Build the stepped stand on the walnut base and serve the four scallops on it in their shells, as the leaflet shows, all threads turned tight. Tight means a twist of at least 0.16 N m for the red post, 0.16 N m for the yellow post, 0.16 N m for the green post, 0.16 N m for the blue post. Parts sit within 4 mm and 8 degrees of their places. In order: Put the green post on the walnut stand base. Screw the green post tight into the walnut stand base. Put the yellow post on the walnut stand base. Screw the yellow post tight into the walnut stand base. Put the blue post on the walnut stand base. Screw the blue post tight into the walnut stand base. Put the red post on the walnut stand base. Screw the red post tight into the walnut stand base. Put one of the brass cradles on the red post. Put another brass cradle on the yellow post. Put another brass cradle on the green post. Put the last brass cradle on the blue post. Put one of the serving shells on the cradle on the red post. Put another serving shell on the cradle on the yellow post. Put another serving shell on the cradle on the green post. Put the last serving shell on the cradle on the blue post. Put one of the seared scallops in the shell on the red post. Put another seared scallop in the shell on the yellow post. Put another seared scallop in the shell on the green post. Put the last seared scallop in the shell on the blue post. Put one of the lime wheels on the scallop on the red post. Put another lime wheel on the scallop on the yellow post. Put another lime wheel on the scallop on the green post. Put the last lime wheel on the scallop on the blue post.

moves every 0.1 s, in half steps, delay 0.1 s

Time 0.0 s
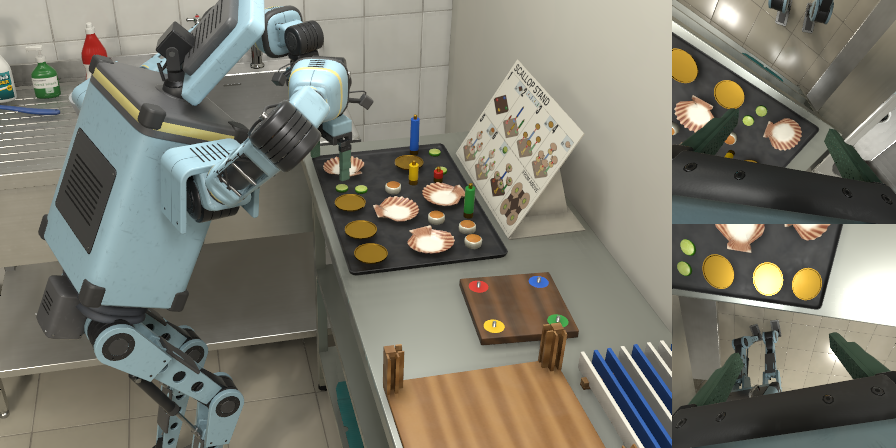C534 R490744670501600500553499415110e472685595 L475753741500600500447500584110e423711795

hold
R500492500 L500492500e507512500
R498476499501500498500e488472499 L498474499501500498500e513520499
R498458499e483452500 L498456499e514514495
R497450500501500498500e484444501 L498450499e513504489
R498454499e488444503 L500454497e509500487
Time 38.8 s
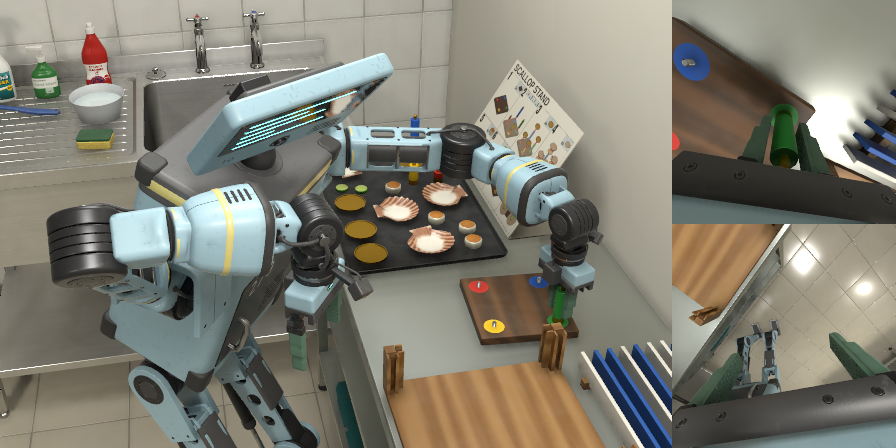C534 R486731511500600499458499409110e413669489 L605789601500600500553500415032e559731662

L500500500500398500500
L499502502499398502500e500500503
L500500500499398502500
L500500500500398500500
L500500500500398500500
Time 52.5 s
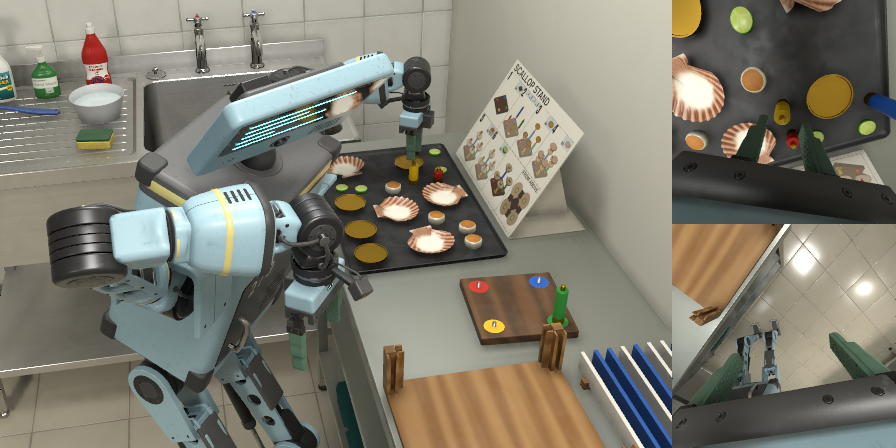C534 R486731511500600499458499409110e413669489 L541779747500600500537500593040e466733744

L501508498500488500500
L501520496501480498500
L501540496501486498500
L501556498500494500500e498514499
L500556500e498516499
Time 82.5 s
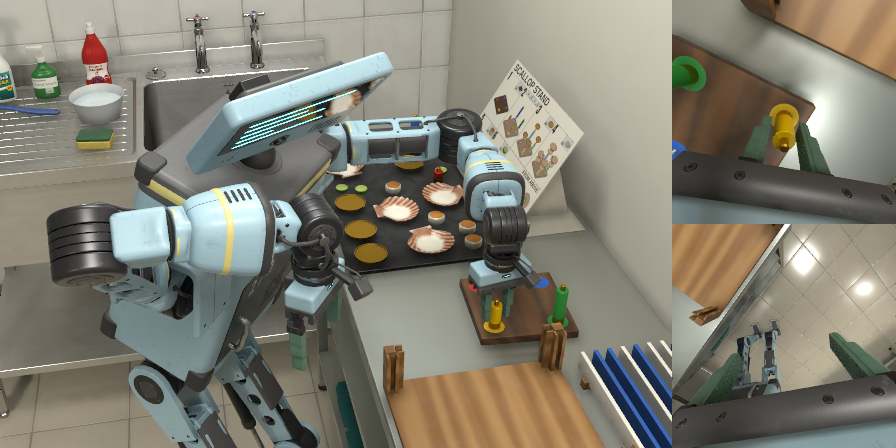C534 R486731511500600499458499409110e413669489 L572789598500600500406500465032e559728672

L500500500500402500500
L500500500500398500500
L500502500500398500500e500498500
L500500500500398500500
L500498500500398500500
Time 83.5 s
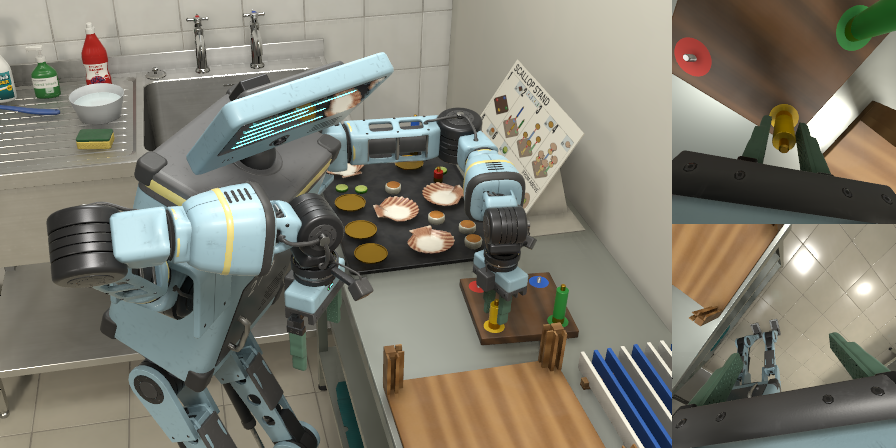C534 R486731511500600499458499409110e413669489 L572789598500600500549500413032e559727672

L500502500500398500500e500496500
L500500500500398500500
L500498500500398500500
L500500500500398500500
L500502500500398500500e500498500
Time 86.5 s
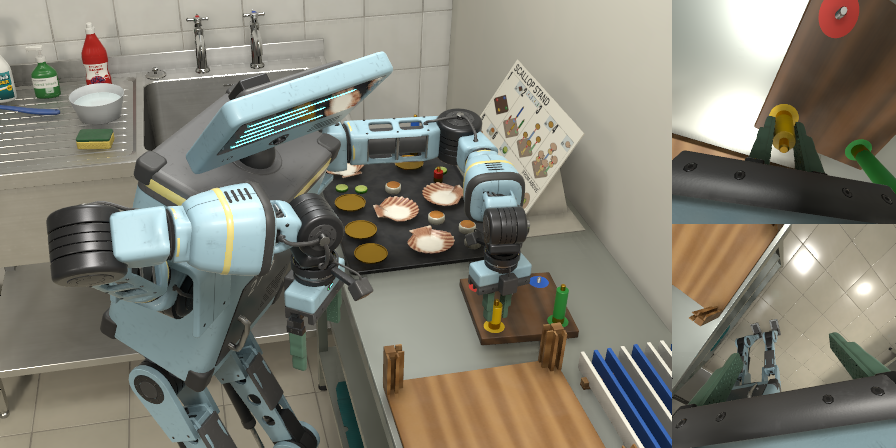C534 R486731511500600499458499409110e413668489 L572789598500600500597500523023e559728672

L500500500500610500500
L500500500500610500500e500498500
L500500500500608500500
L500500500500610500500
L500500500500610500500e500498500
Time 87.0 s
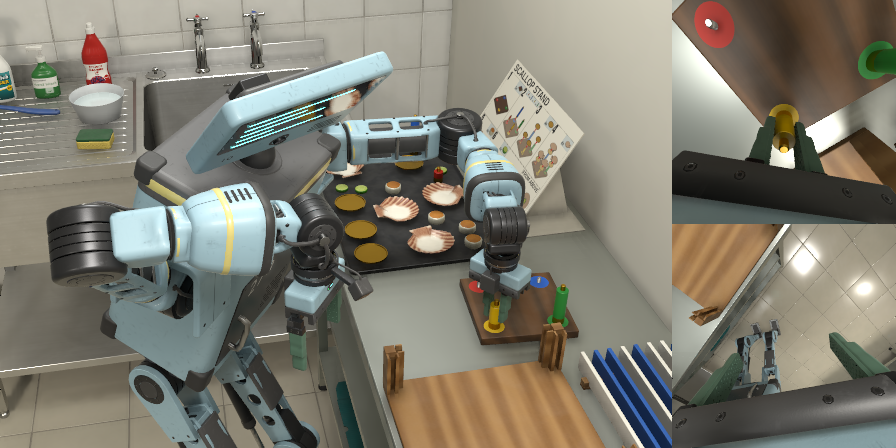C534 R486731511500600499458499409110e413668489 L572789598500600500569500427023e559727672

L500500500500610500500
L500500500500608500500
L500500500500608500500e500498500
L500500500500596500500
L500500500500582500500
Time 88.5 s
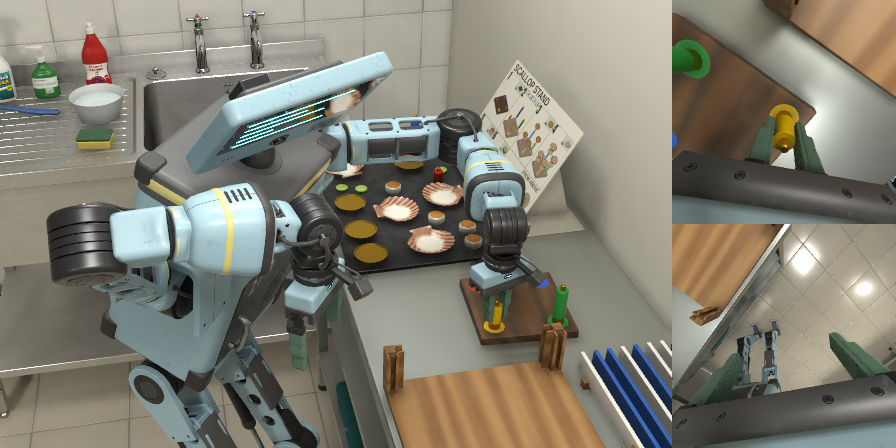C534 R486731511500600499458499409110e413668489 L572790598500600500412500452023e559727672

L500500500500506500500
L500500500500506500500
hold
hold
L499500502500502500510
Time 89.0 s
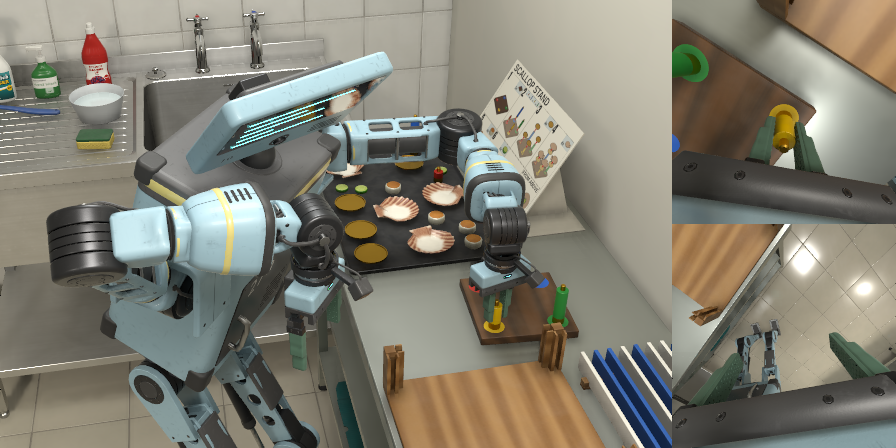C534 R486731511500600499458499409110e413668489 L572790598500600500410500456023e559728672

hold
L500500500
hold
hold
hold
L500480500
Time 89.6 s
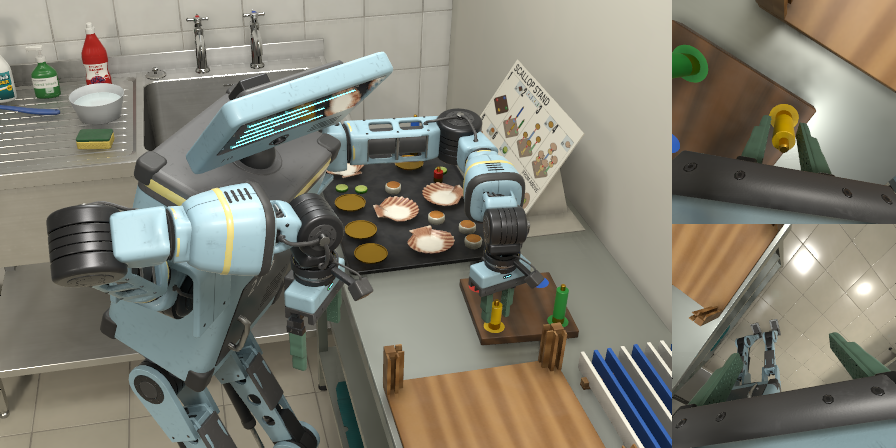C534 R486731511500600499458499409110e413668489 L572790598500600500410500457033e559728672

L500460500
L500446500
L498442506500500500507
L495440534500498500500e492468534
L491446563500494500500e486470564
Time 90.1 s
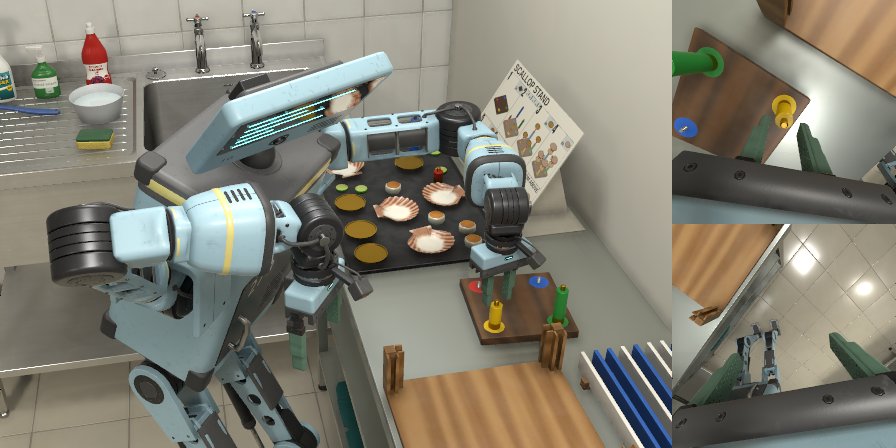C534 R486731511500600499458499409110e413668489 L572777599500600500410500457040e558723673

L488464588500488500500e478484585
L485480603500480500500e469498601
L485490608499472502500e460502602
L484496607500466503500
L485494605502458501500
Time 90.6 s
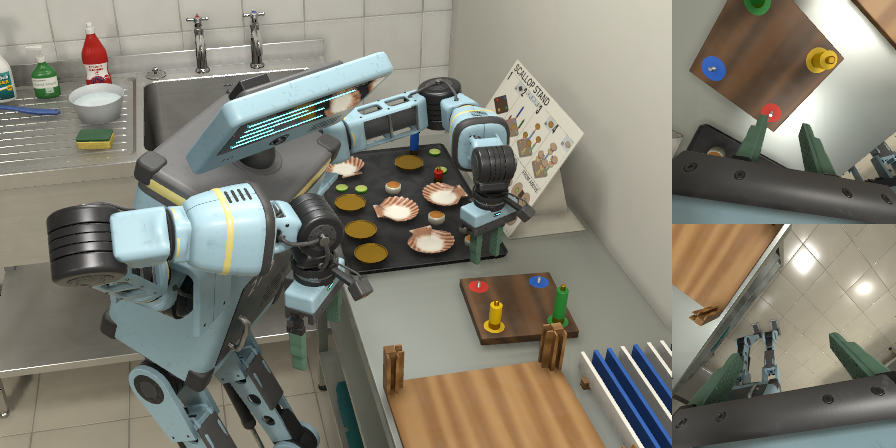C534 R486731511500600499458499409110e413669489 L568770625500600499419500441040e551720696

L484496607502450501500
L485494605500448500500
L485494608500446500500
L485494608502446501500
L484494607502446501500
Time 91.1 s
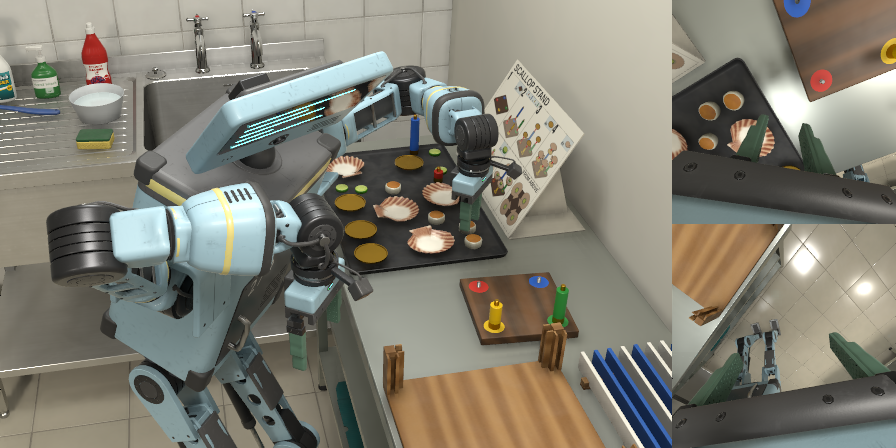C534 R486731511500600499458499409110e413668489 L564769654500600500456500410040e534723721

L485496605500448500500
L487496607500448500500
L485494605502448501500
L485494605502446501500e420522538
L487494607500446500500e423526531
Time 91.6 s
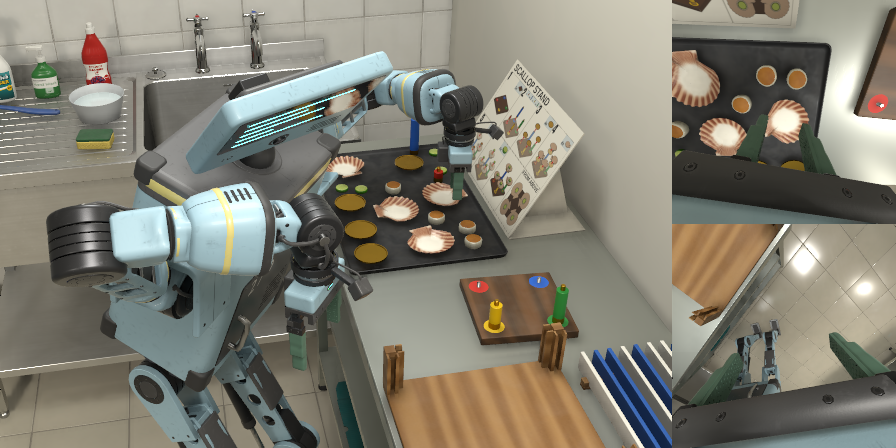C534 R486731511500600499458499409110e413668489 L560767683500600500505500400040e511727737

L485496608500446500500e426526523
L485494608500448500500e427514519
L485498605500448503500e432498515
L485496605502446501500e435480512
L484496607502446501500e437464508
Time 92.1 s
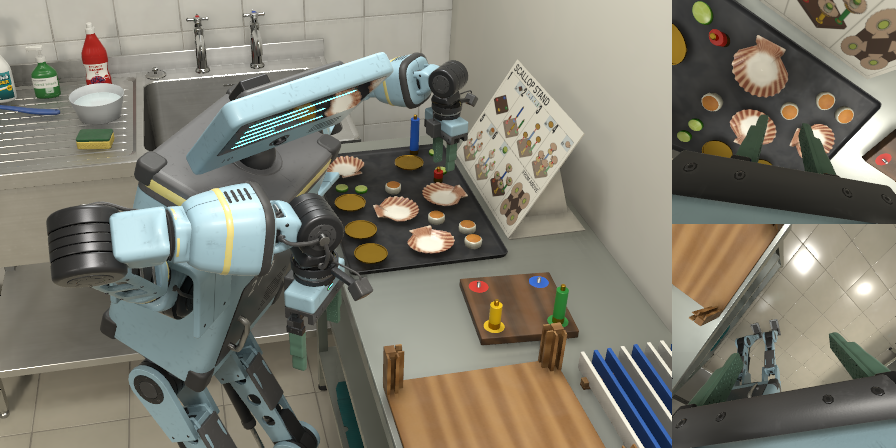C534 R486732511500600499458499409110e413669489 L555766712500600499553500415040e491732744

L485494605500448500500e445456504
L487494607500448500500
L487494607501448498500
L485496608503448500500
L485496608502450501500
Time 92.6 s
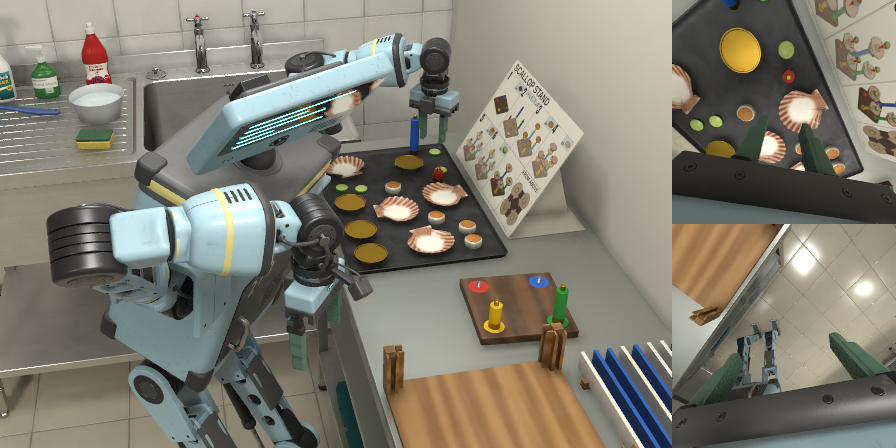C534 R486731511500600499458499409110e413669489 L551764742500600500587500452040e477724745

L484496607500454500500e494500501
L484496607500460500500e500502500
L485496605502468501500e508498499
L486500604502478501500
L488506598503486500500
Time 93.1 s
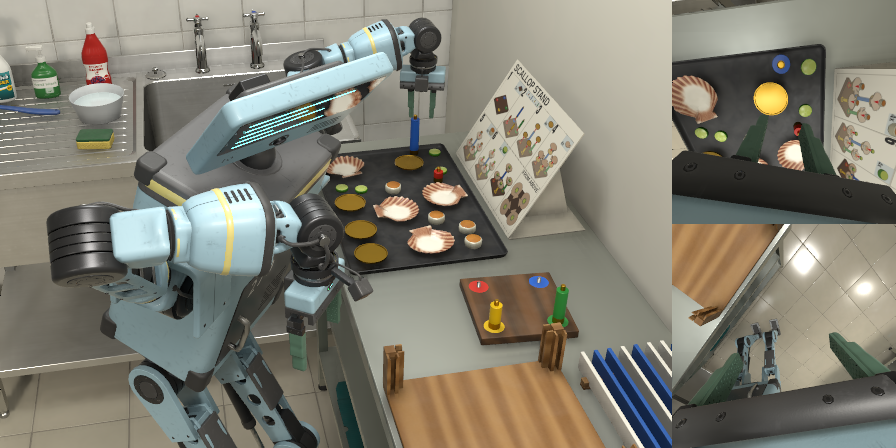C534 R486732511500600499458499409110e413669489 L547763771500600499599500488040e476723745

L492518576503494500500
L493526550
L498518526
hold
L501500498
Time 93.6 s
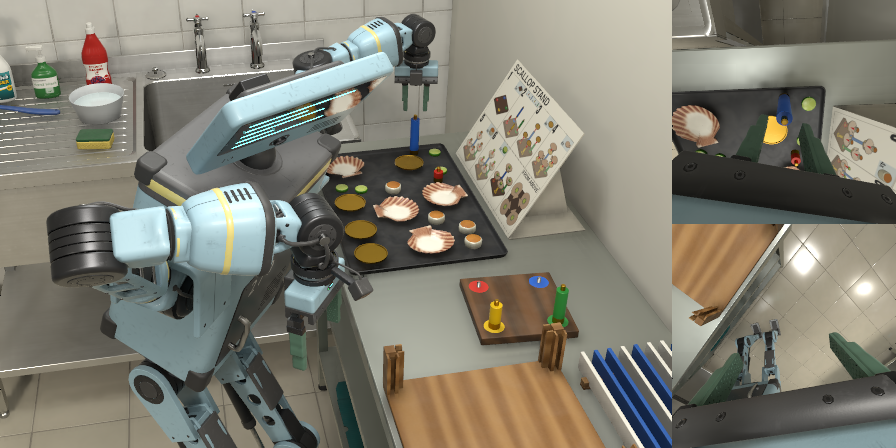C534 R486731511500600499458499409110e413669489 L544767786500600500600500492040e481723745

hold
L500504500500498500500
L501524498500496500500
L501544496500494500500
L500564497500490500500
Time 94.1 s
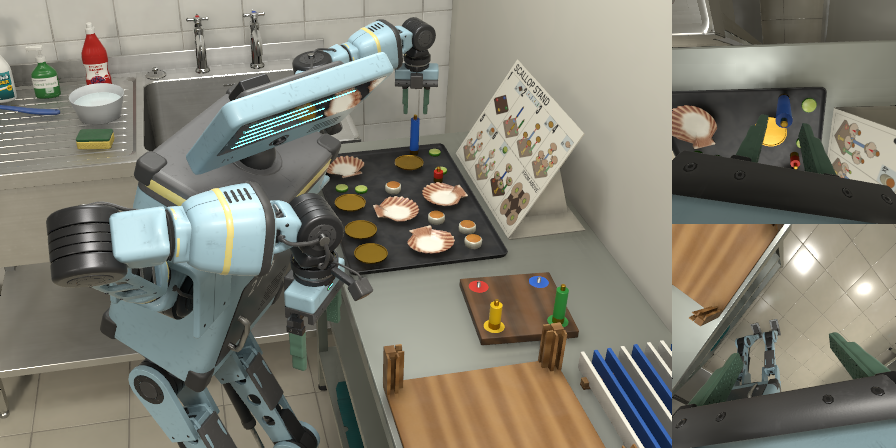C534 R486731511500600499458499409110e413669489 L545770786500600500600500494040e481723745

L500572500500488500500
L500562500500490500500
L501546498500492500500
L500524500
hold
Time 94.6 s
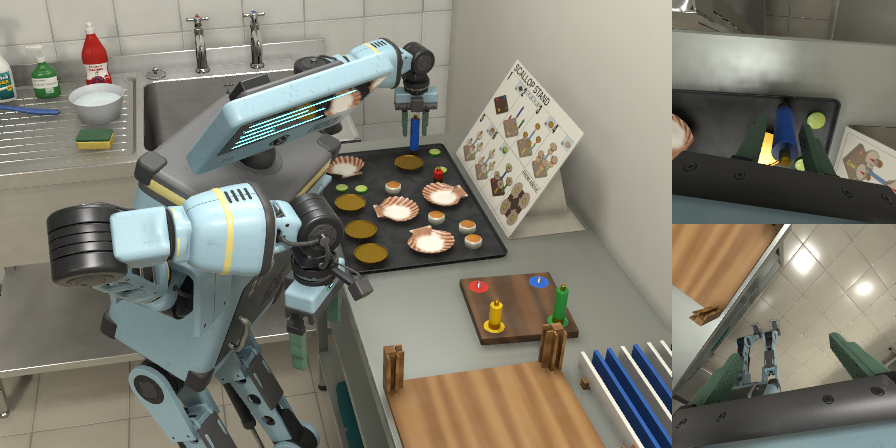C534 R486731511500600499458499409110e413669489 L545786785500600500600500503040e480727745

hold
L500500500500500500473
hold
hold
hold
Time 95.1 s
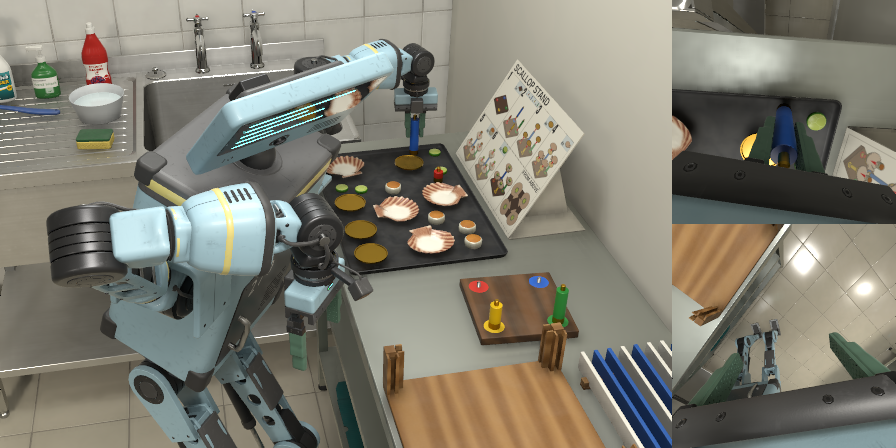C534 R486731511500600499458499409110e413669489 L544786785500600500600500503024e480727745

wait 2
L500480500e496504499
L502460494
L510446473500496500500
L519444447500490500500
L528456424498478499500
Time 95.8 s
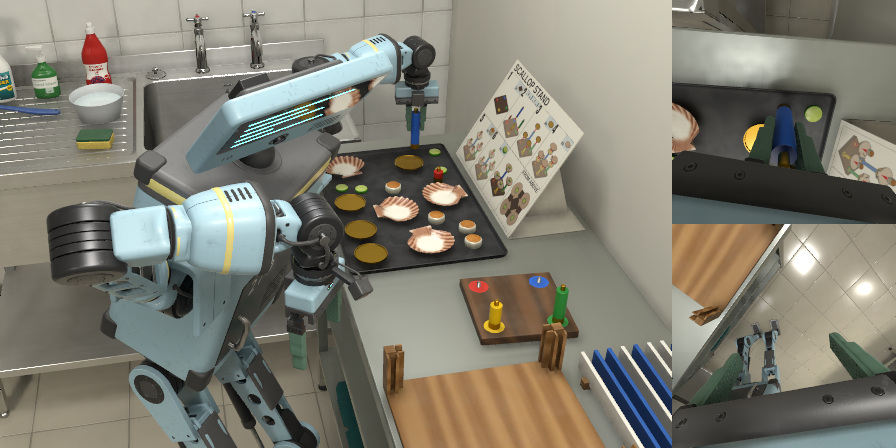C534 R486731511500600499458499409110e413668489 L545779783500600500600500504023e479726745

L533474408498466499500
L537486401499452502500
L537494401499440502500
L537498401497432500500e518504499
L537498398497424500500e528506498
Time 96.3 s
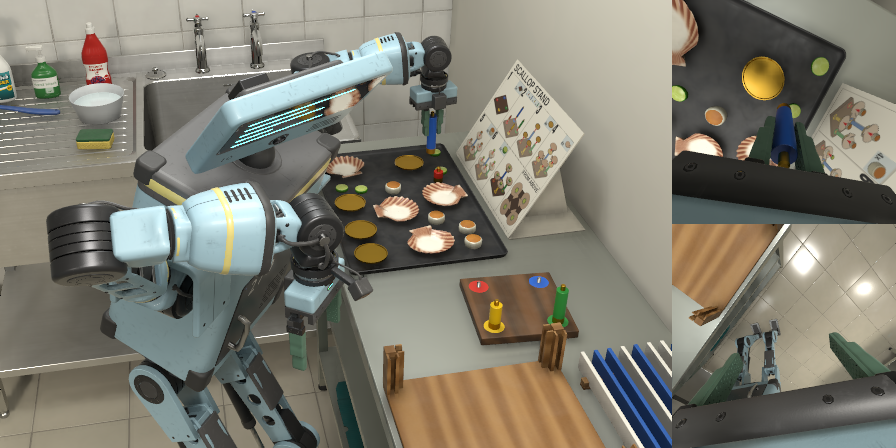C534 R486731511500600499458499409110e413668489 L554772759500600501592500539023e480724745

L536498400497422500500e537504497
L539498399500424500500e541500495
L537500401499424502500e549504494
L536498400497422500500
L537496401498422499500
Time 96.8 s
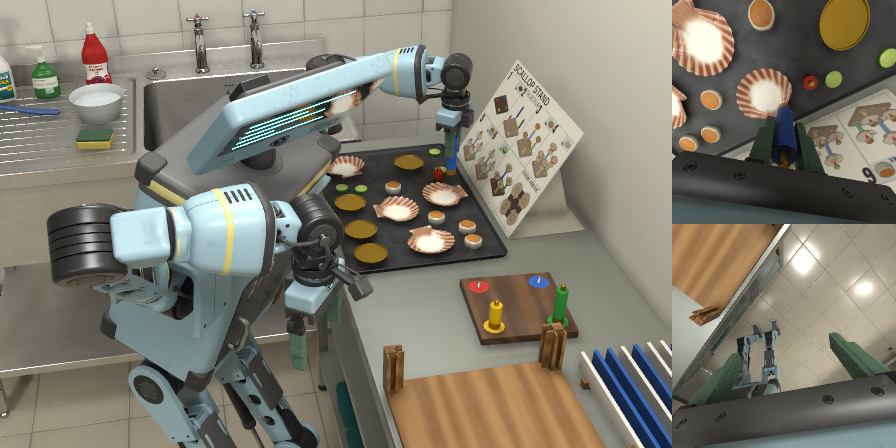C534 R486731511500600499458499409110e413669489 L565772732499600501544500590023e490725744

L536500400499422502500
L537498398499422502500
L536498403500424500500
L537498401500422500500
L537498401499422502500
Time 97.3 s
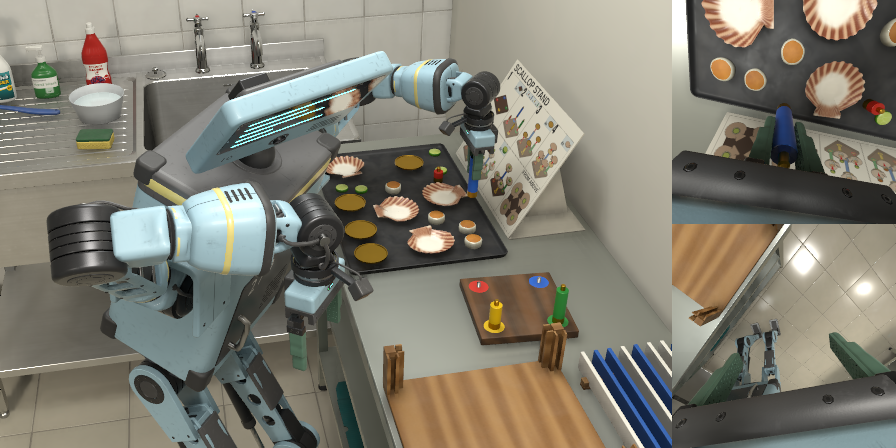C534 R486731511500600499458499409110e413668489 L574772707500600500480500598023e507726739

L536498403499422502500
L537498401500422500500
L536498400500424500500
L536498400500424500500
L536498400500424500500e566500440
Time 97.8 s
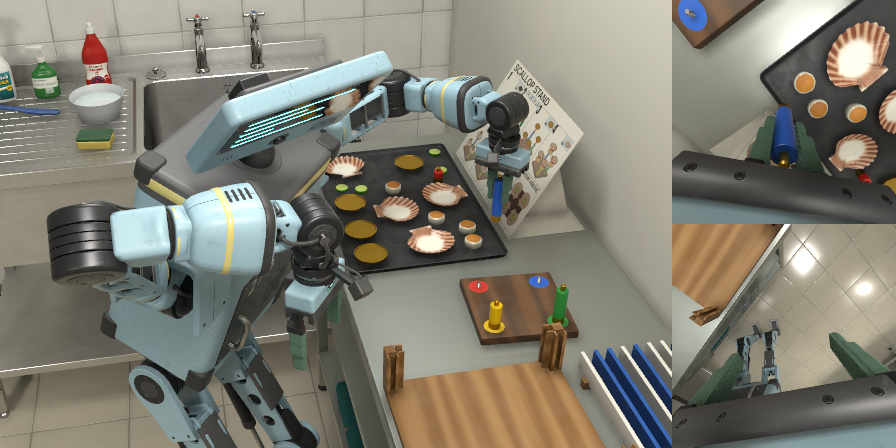C534 R486731511500600499458499409110e413668489 L585771678499600500416499554023e528728727

L537498401500428500500
L537498401500436497500
L537500401500448497500
L535504404500464500500
L533510410500476500500
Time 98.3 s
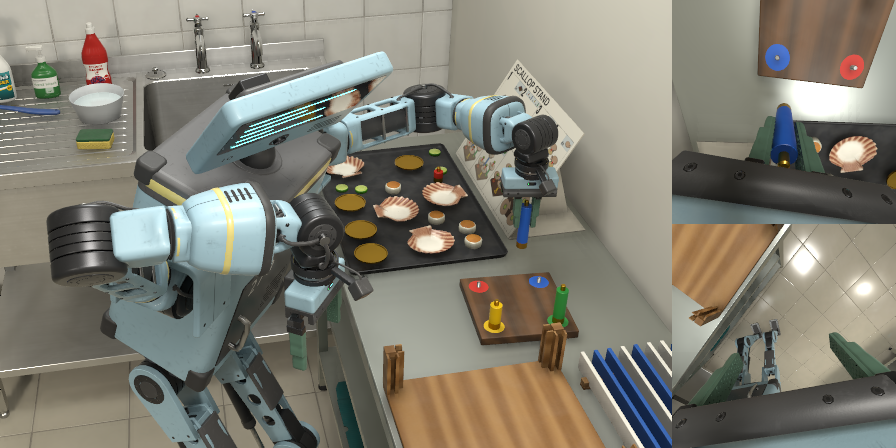C534 R486731511500600499458499409110e413668489 L595771650500600500400500495023e546729707

L525520432500486500500
L516526455
L507518480
hold
hold
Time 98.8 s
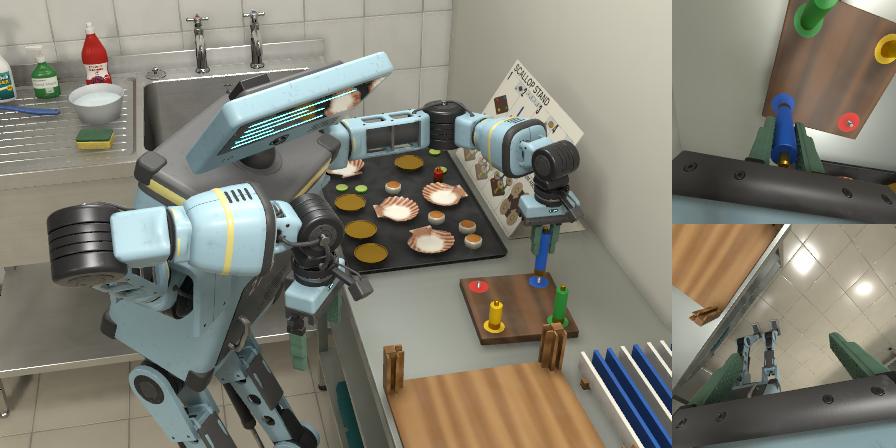C534 R486731511500600499458499409110e413668489 L601776634499600500401499483023e553731692

hold
L500500500
L502504501
L502506501
L502508501
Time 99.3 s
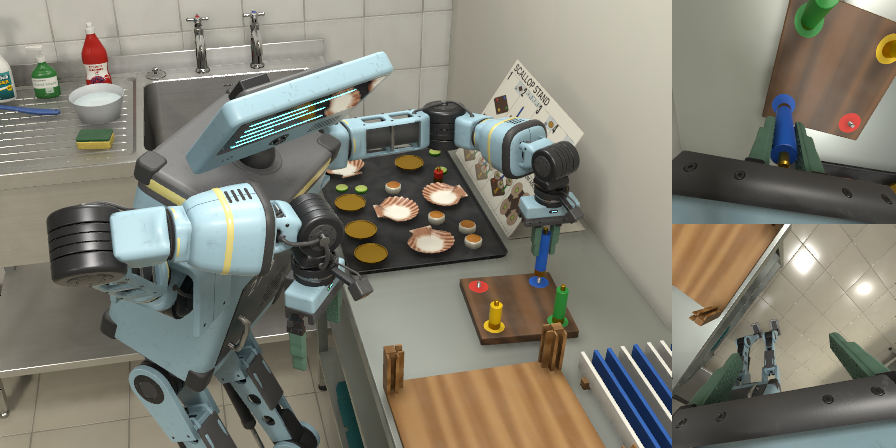C534 R486731511500600499458499409110e413668489 L601777634499600500401499484023e553731693

L500508500500500497500
L500510500
L499510502500500500500
L499510502e500496500
L500510500
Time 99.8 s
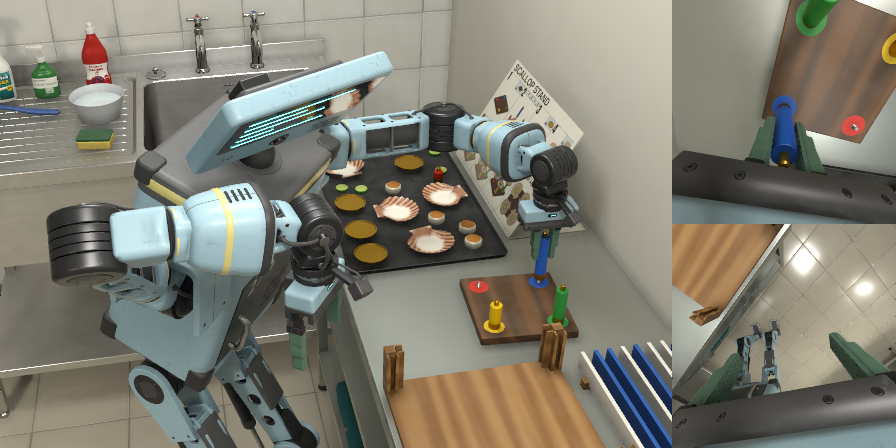C534 R486731511500600499458499409110e413668489 L601779634500600500401500484023e553732693

L500510500
L500512500
L500508500
L500500500
hold
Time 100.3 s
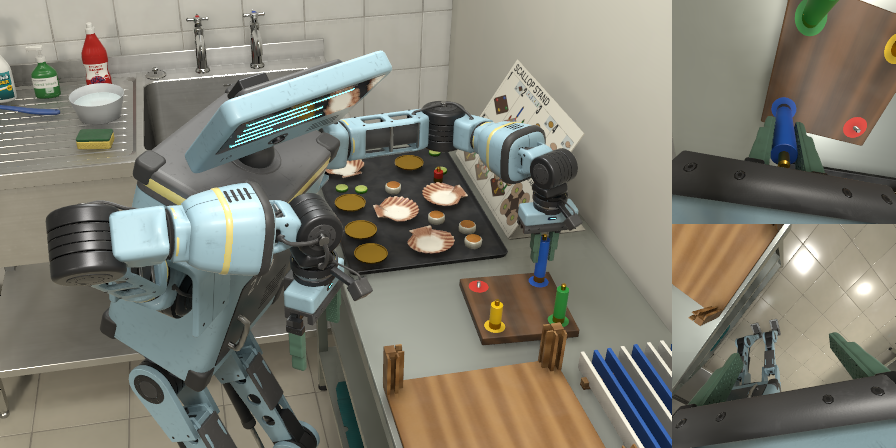C534 R486731511500600499458499409110e413668489 L601781634500600500401500484023e553732693

hold
hold
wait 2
L500500500500544500500
L500500500501588498500
L500502500501606498500
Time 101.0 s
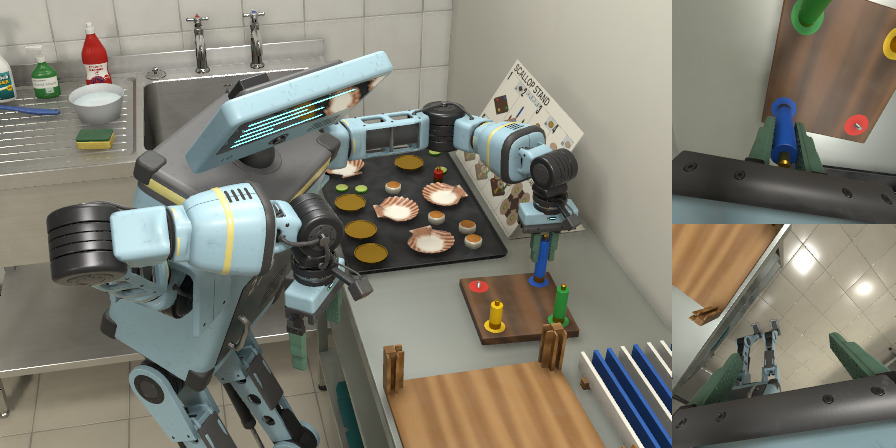C534 R486731511500600499458499409110e413668489 L601781634500600500400500496023e553732693

L500502500501606498500e499494502
L500500500500606497500
L500500500500606497500
L500500500500606497500
L500500500500606497500e500496503
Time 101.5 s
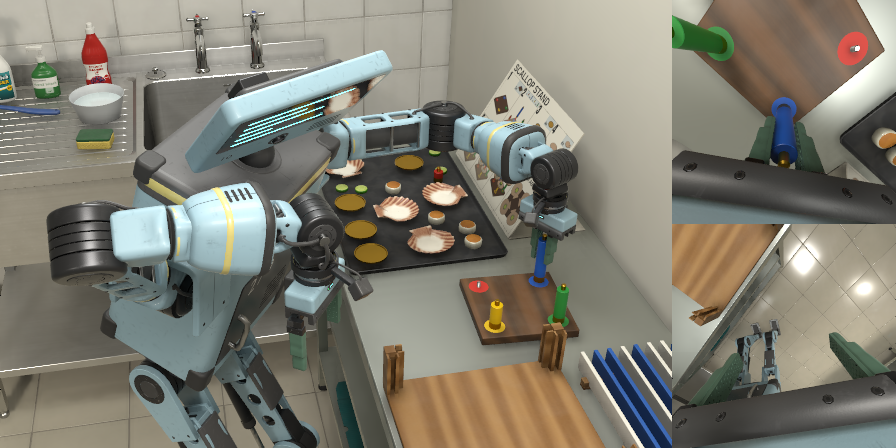C534 R486732511500600499458499409110e413668489 L601781635499600500442500582023e553732693

L501500498500606497500
L501500498500606497500
L501500498500608497500
L501500498498606499500e498494503
L501500498498604499500
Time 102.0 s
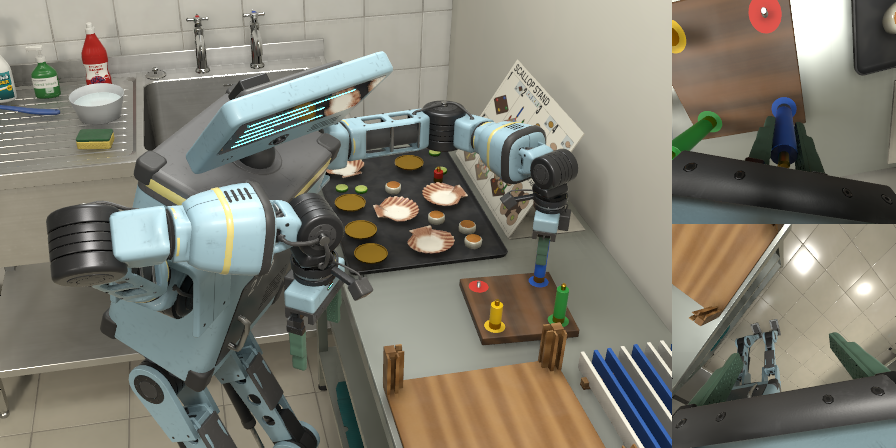C534 R486731511500600499458499409110e413668489 L601781635500600500528500596023e553732693

L501500498498606499500
L501500498498606499500
L501500498498606499500e498496503
L501500498498608499500
L501500498498608499500
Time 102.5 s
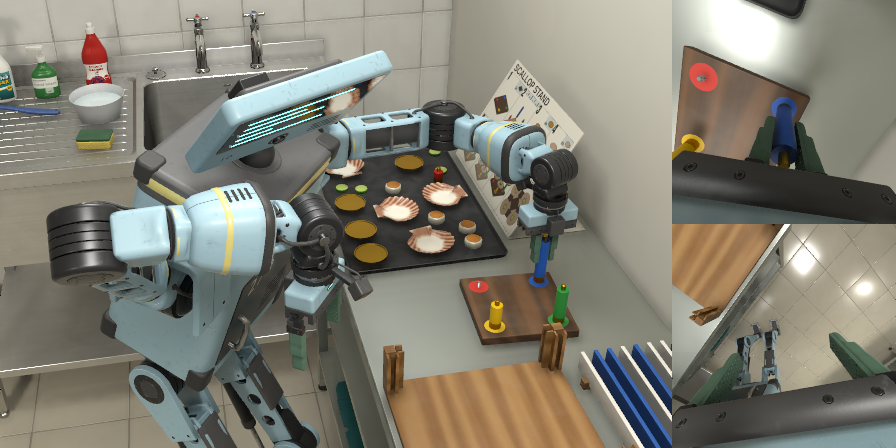C534 R486731511500600499458499409110e413668489 L601781635500600500598500519023e553731693

L501500498498606499500
L500500500498604499500e499496504
L500500500498606499500
L500500500498606499500
L500500500498606499500
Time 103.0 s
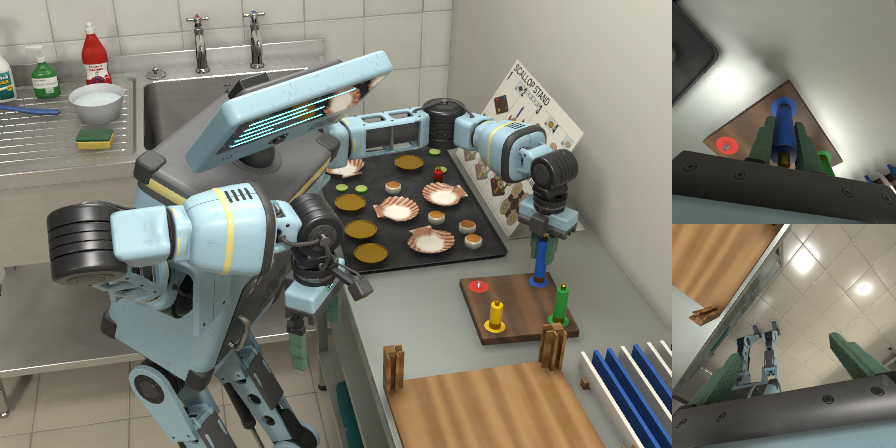C534 R486732511500600499458499409110e413668489 L601781635500600500569501427023e553730693

L501500498498606499500e499496502
L500500500498606499500
L500500500498606499500
L500500500497606498500
L500500500497598498500e499496504
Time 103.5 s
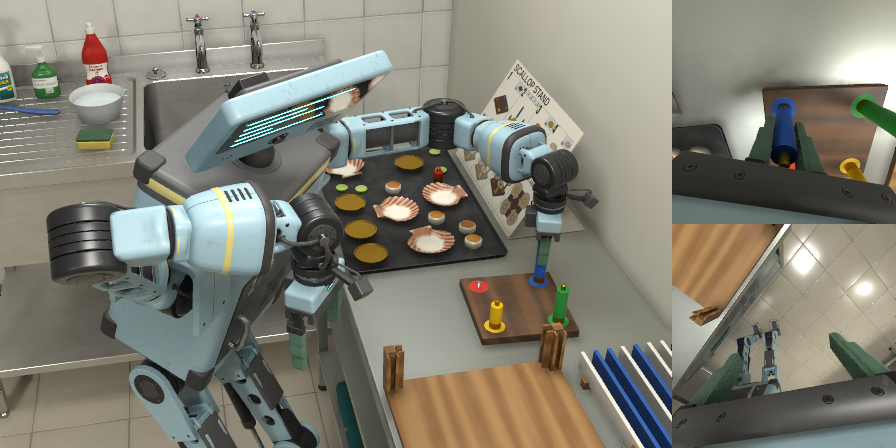C534 R486731511500600499458499409110e413668489 L601781635500600500476500403023e553730693

L500500500498562499500
L500500500498522499500
hold
hold
L500502500500500500510
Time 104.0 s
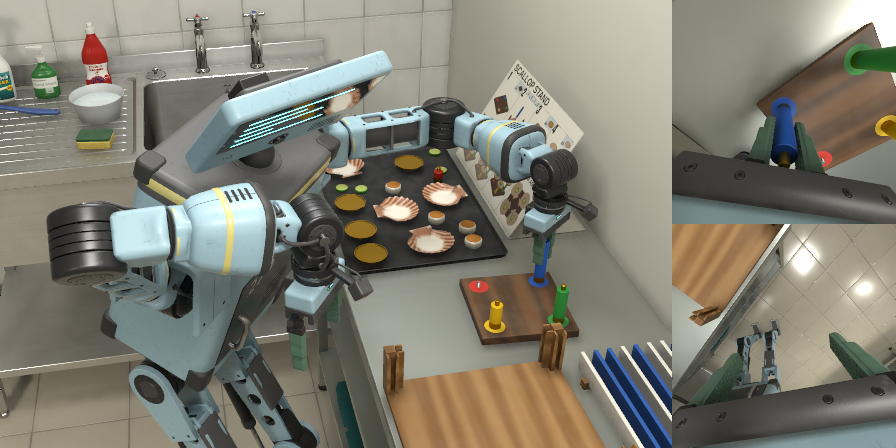C534 R486731511500600499458499409110e413668489 L601781634500600500434500425023e553730693

L500502500500500500509
hold
hold
L500500500498492499500
L500500500500454500500
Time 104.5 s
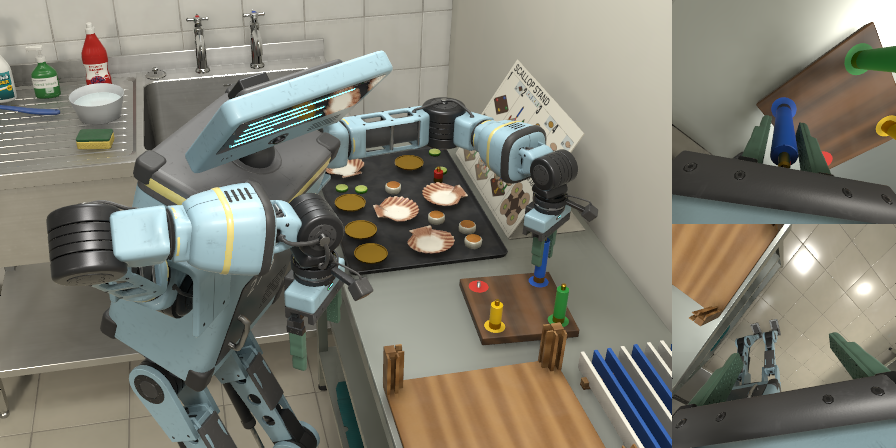C534 R486731511500600499458499409110e413668489 L601781635500600500434500425032e553730693

L500500500500412500500
L500500500500394500500e500498500
L500500500499388502500
L500498500499388502500
L498502499500390500500
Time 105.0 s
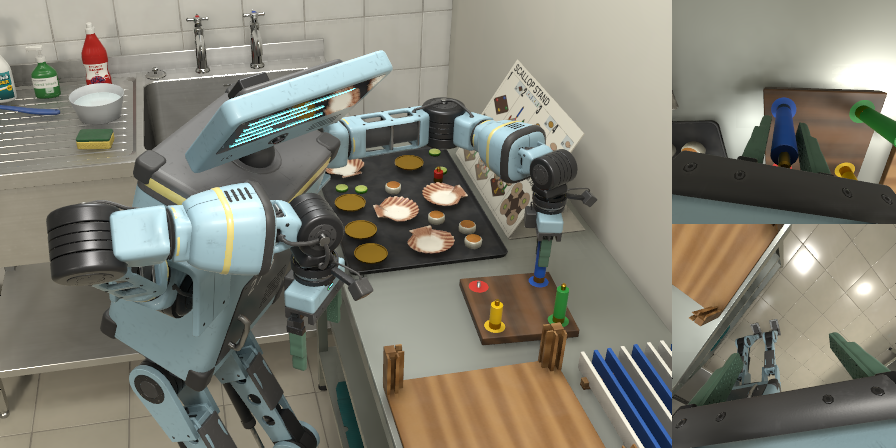C534 R486731511500600499458499409110e413668489 L602781635500600500503500400032e553730693

L500500500500390500500e501496498
L500500500499388502500
L500498500499390502500
L500502500502390501500
L501500498502390501500e501498498
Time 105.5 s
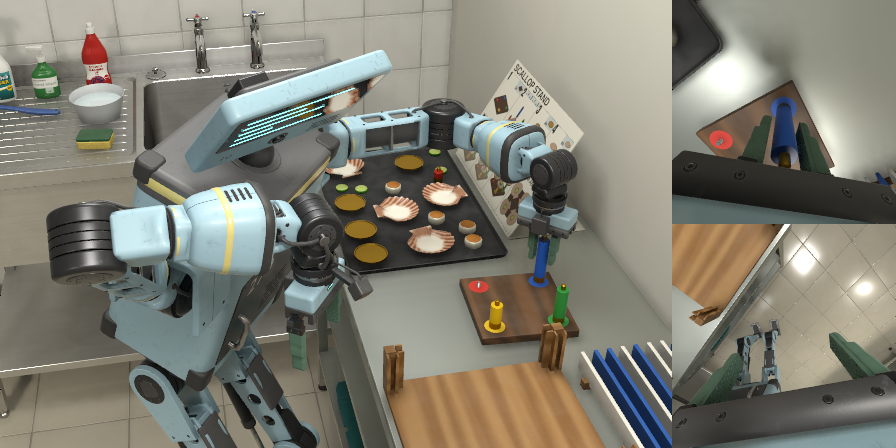C534 R486731511500600499458499409110e413668489 L601781635500600500588500453032e553731693

L500500500500388500500
L500498500500390500500
L500498500499390502500
L500502500499388502500e500498500
L500502500500388500500
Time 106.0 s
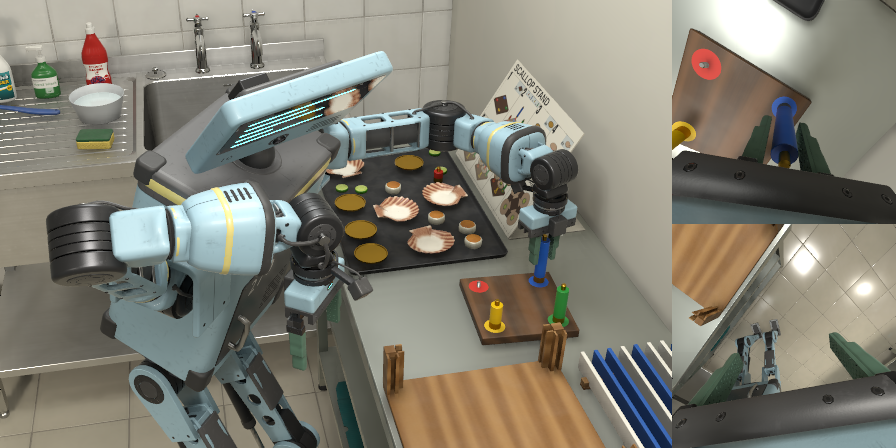C534 R486731511500600499458499409110e413668489 L601781634500600500586500552032e553732693

L500500500500390500500
L500500500499390502500
L500500500499388502500e500498500
L500500500500390500500
L500498500500388500500
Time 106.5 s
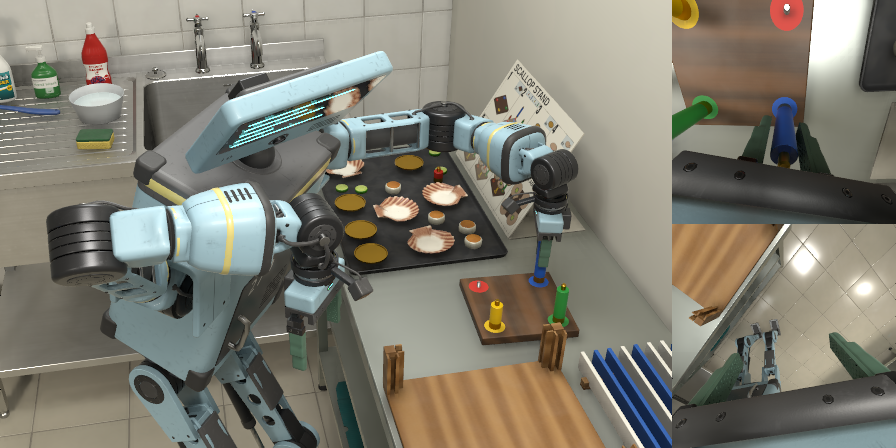C534 R486731511500600499458499409110e413668489 L601781634500600500509500600032e553732693

L500500500499390502500
L500500500499390502500e500500500
L500500500502398501500
L500500500500436500500
L498502499500478500500
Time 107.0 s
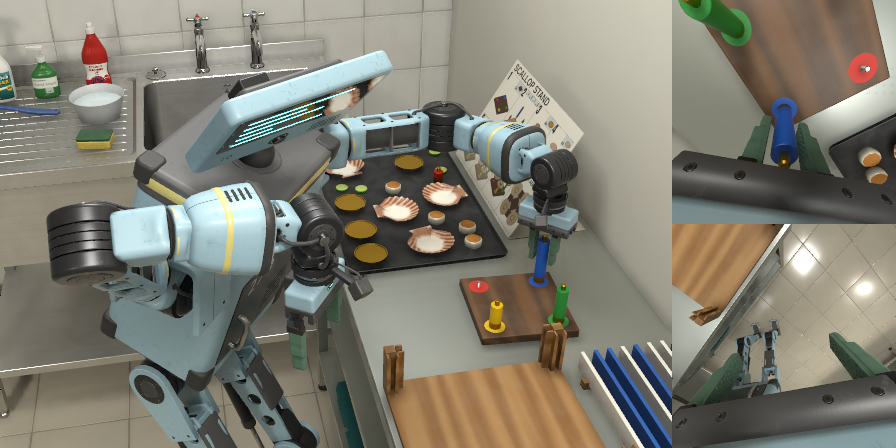C534 R486731511500600499458499409110e413668489 L602781634500600500414500550032e553732693

L499500502500496500500
L500500500500500500481
hold
L500500500
hold
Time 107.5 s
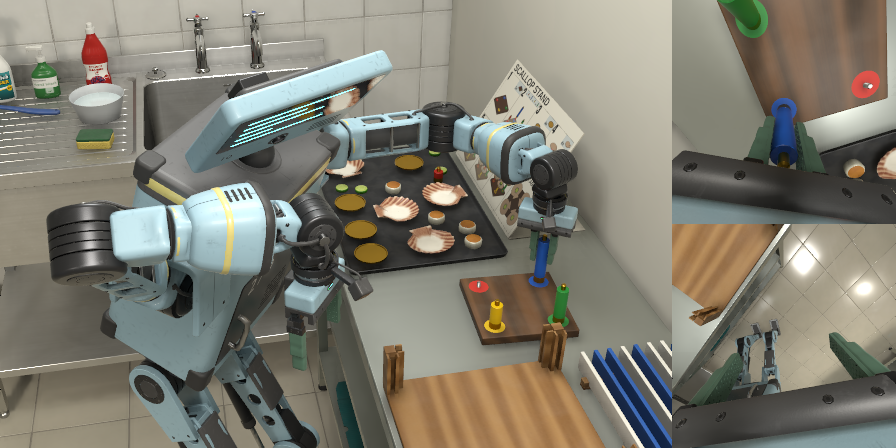C534 R486731511500600499458499409110e413668489 L601781634500600500409500541024e553732693

L500500500500508500500
L500500500500546500500
L500500500500588500500e500494500
L500500500500608500500
L500500500500610497500
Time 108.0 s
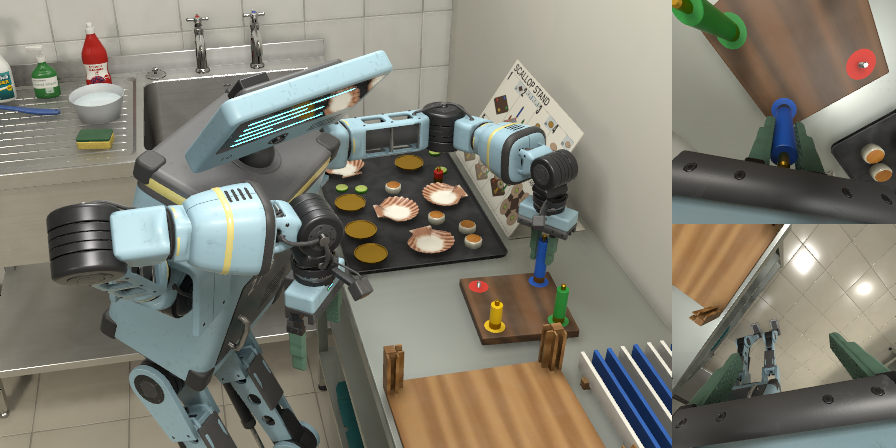C534 R486731511500600499458499409110e413668489 L601781634499600500428500570023e553732693

L500500500500612497500
L500500500498610499500e502494501
L501500498498610499500
L501500498498612499500
L501500498498612499500
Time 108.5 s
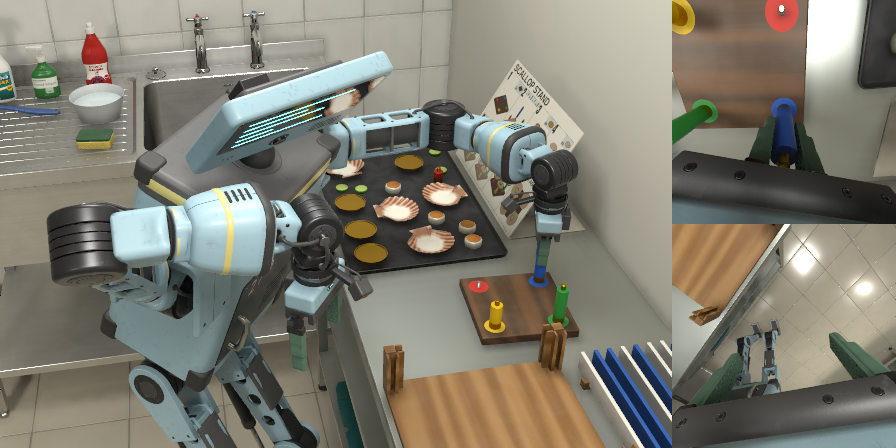C534 R486732511500600499458499409110e413668489 L601781635499600500523500597023e553731693

L501500498498610499500e499496502
L501500498498612499500
L501500498498610499500
L501500498498612499500
L501500498498612499500e499494502
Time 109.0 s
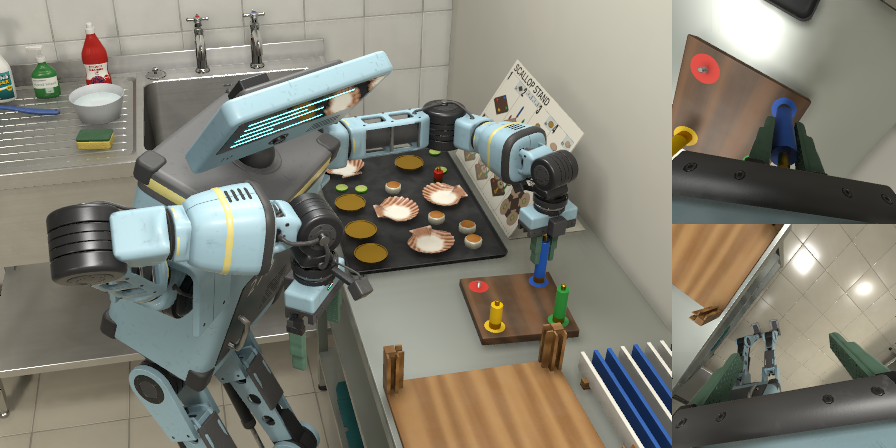C534 R486731511500600499458499409110e413668489 L601781635499600501596500529023e553731693

L501500498498610499500
L500500497498610499500
L500500497498610499500
L498500499498612499500e500496503
L498500499498610499500
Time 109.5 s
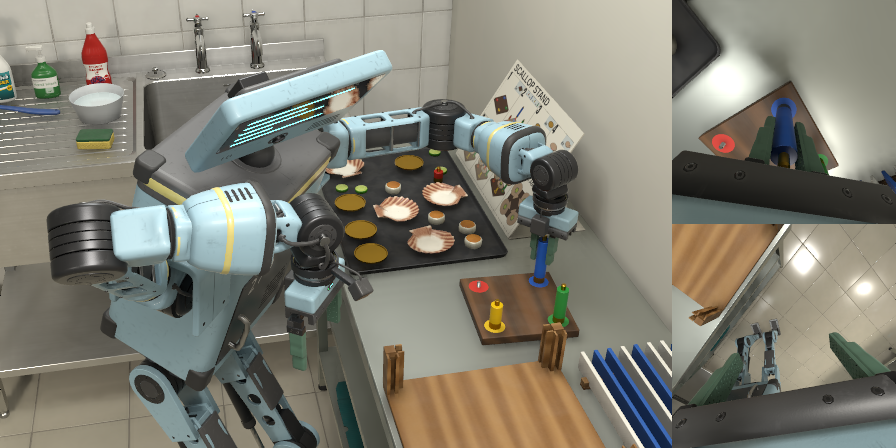C534 R486732511500600499458499409110e413668489 L601781635500600501573501432023e553731693

L498500499500610500500
L498500499500612500500
L498500499498612499500e500496503
L498500499500612500500
L498500499500604500500
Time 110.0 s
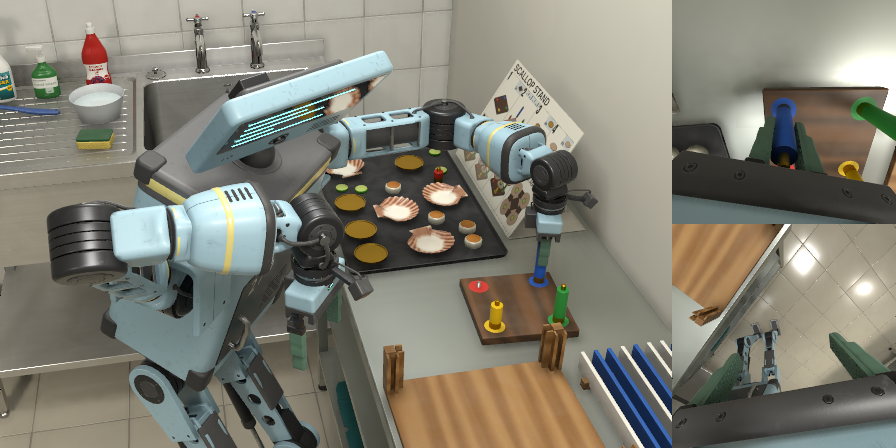C534 R486731511500600499458499409110e413668489 L602781635500600500478500402023e553730693

L500500500498564499500
L500500500500522500500
L500500500500504500500
hold
hold
